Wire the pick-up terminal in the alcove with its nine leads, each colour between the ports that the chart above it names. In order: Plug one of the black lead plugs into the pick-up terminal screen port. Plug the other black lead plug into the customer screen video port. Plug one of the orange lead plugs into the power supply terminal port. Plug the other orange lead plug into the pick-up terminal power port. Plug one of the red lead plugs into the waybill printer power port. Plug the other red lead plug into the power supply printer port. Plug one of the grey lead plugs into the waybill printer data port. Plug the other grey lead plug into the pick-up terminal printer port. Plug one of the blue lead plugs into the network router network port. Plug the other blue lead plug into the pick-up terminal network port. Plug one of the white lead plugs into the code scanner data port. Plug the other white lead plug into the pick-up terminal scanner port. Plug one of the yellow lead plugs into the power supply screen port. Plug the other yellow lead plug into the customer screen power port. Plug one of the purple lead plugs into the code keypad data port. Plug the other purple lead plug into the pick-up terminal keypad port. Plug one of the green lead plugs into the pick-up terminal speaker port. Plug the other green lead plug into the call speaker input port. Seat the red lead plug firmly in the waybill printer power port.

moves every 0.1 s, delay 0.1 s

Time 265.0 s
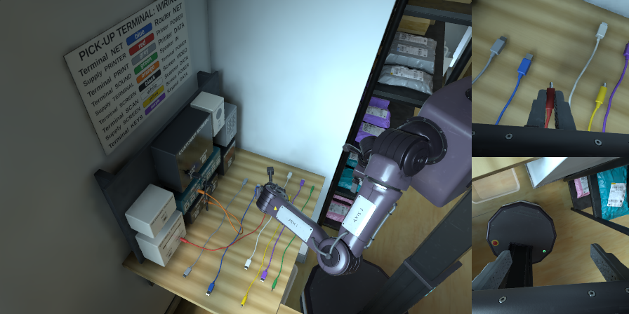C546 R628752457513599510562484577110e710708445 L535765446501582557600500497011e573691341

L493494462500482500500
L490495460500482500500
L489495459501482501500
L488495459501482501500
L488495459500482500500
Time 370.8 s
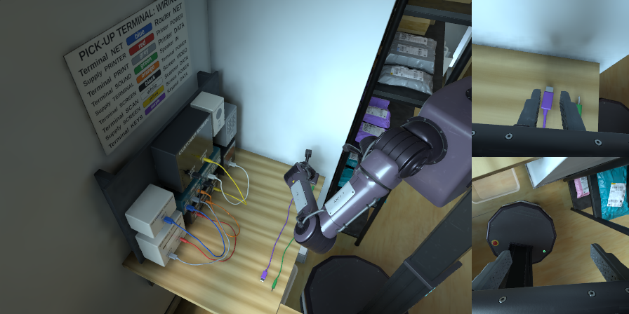C546 R628752457513599510562484577110e710709446 L575768474521582554593500463026e555692363

L498510499
L499511500
L500509500
L501508499
L501505500
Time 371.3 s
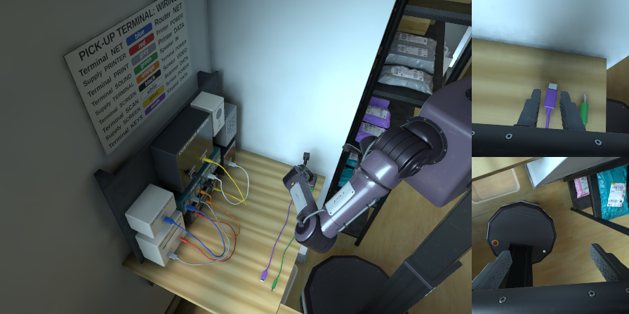C546 R628752457513599510562484577110e710709446 L574773474521582553593500463026e556693364

L501502500
hold
hold
L501499499500500500474
hold
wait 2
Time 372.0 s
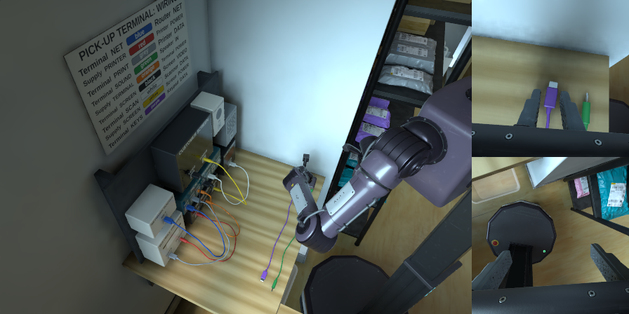C546 R628752457513599510562484577110e710709446 L574774474521582553593500463018e556693364

hold
hold
L501499500
L499492501500498500500
L495484502500495500500
L487477504500490500500
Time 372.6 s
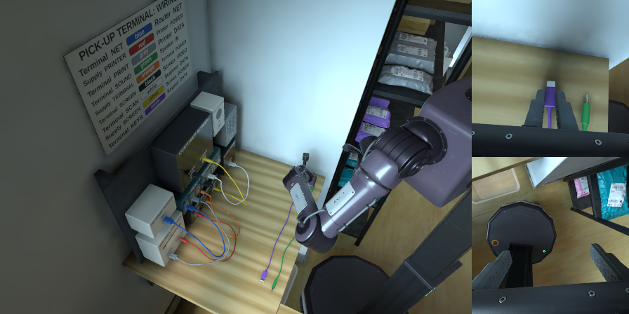C546 R628752457513599510562484577110e710709446 L573771474519582554594500467015e555693363

L481474506500486500500
L477476507500484500500
L476479508500482500500
L476480508500482500500
L476481508500482501500
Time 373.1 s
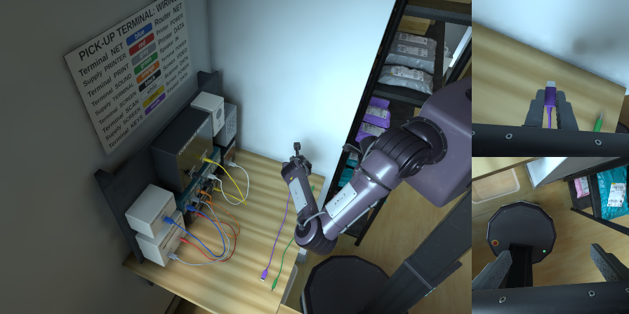C546 R628752457513599510562484577110e710709445 L560759478502582557600500497015e555692361

L476481507501482501500
L476481507501482500500
L476480507500482500500
L476480507500482500500
L476481506500482500500
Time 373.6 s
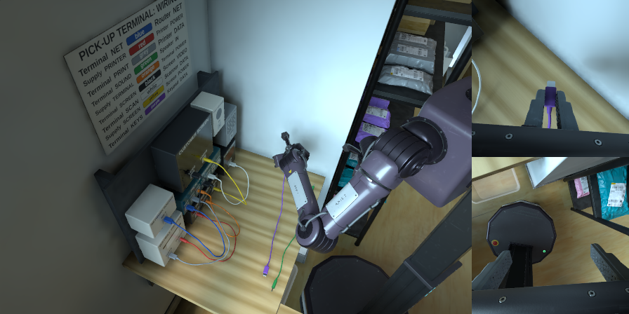C546 R628752457513599510562484577110e710709446 L546748482482582555595500532015e556694364

L475481506500482500500
L476481506500483501500
L477481506500482501500
L476480505500482500500
L476480505500482500500
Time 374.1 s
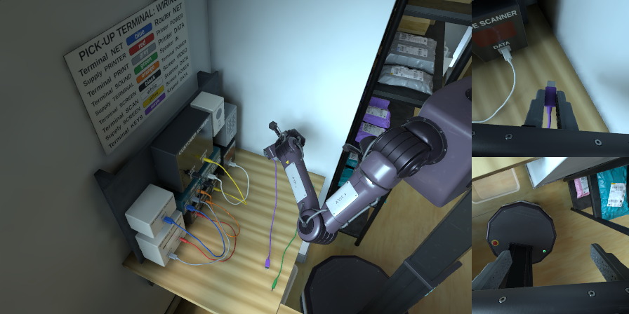C546 R628752457513599510562484577110e710709446 L532738485465582546579499562015e560698373

L476481505500482500500
L476481506500482500500
L476481506499482500500
L474481506499483501500
L473484508500486501500
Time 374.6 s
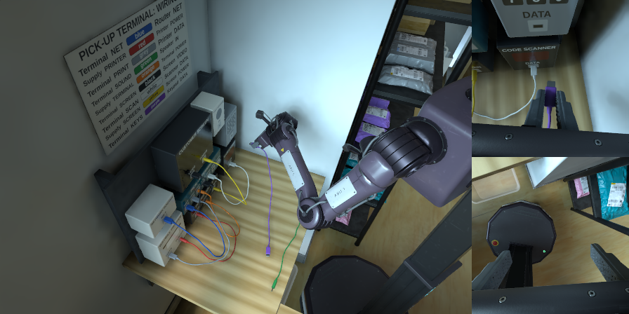C546 R628752457513599510562484577110e710709446 L517728489452582530553500585015e560699387

L473489510500490500500
L480493508500494500500
L488496505
L496498501
L500498500501500501500
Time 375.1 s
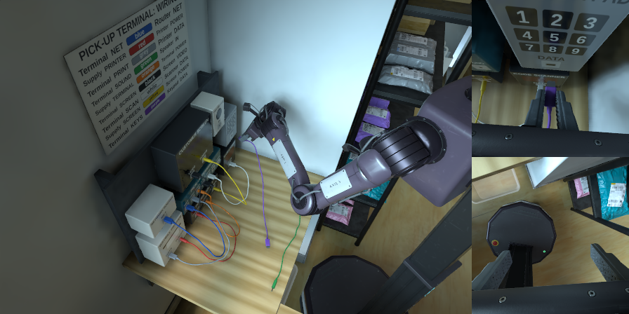C546 R628752457513599510562484577110e710709446 L507725493449582525544500590015e557697394

hold
L502499499
hold
hold
L497498501
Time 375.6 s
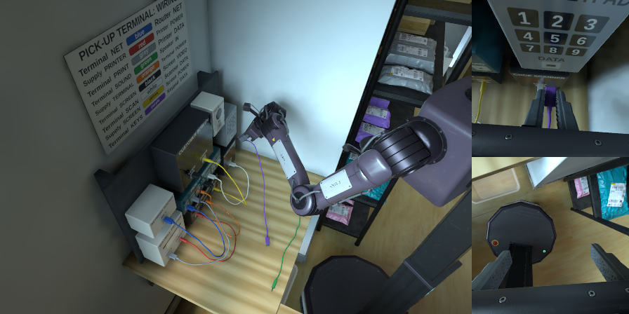C546 R628752457513599510562484577110e710709446 L507725493448582526544500590015e556696394

L492498502
L491498503
L492498503
L494498503
L496499502
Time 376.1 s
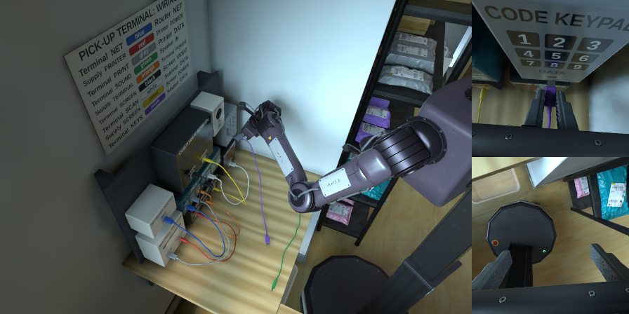C546 R628752457513599510562484577110e710709446 L502725494448582526544500590015e555695396

L498499501
L498498501
L497498502
L496498502
L495498503
